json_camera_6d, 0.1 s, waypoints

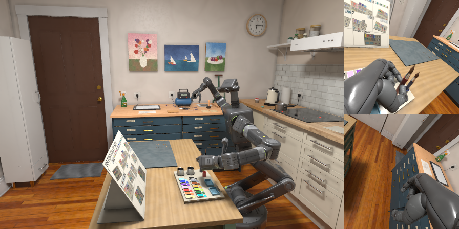R 236 -132 2045, 0 97 24, -96 -6 26, 32, tips 15 14 124, 15 79 125, 7 44 74, -10 41 66, -22 39 59. L 185 263 1152, 10 33 94, 99 4 -12, 1, tips 18 -35 107, 18 -57 108, 7 -45 63, -10 -43 56, -22 -42 51. Base. Camera 632, 0 -97 -23
{"right": {"position": [0.236, -0.132, 2.045], "rotation": [-0.265, 0.227, -0.937, -0.964, -0.063, 0.257], "gripper": 0.032, "thumb": [0.015, 0.014, 0.124], "index": [0.015, 0.079, 0.125], "middle": [0.007, 0.044, 0.074], "ring": [-0.010, 0.041, 0.066], "little": [-0.022, 0.039, 0.059]}, "left": {"position": [0.185, 0.263, 1.152], "rotation": [0.073, -0.943, 0.325, 0.992, 0.037, -0.118], "gripper": 0.001, "thumb": [0.018, -0.035, 0.107], "index": [0.018, -0.057, 0.108], "middle": [0.007, -0.045, 0.063], "ring": [-0.010, -0.043, 0.056], "little": [-0.022, -0.042, 0.051]}, "base": [0.000, 0.000, 0.000]}

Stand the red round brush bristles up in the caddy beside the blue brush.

{"right": {"position": [0.236, -0.132, 2.046], "rotation": [-0.264, 0.225, -0.938, -0.964, -0.064, 0.256], "gripper": 0.032, "thumb": [0.015, 0.014, 0.124], "index": [0.015, 0.079, 0.125], "middle": [0.007, 0.044, 0.074], "ring": [-0.010, 0.041, 0.065], "little": [-0.021, 0.039, 0.058]}, "left": {"position": [0.184, 0.270, 1.155], "rotation": [0.072, -0.941, 0.330, 0.992, 0.035, -0.117], "gripper": 0.000, "thumb": [0.018, -0.038, 0.105], "index": [0.019, -0.054, 0.106], "middle": [0.007, -0.045, 0.064], "ring": [-0.010, -0.042, 0.057], "little": [-0.021, -0.041, 0.052]}, "base": [0.000, 0.000, -0.001]}
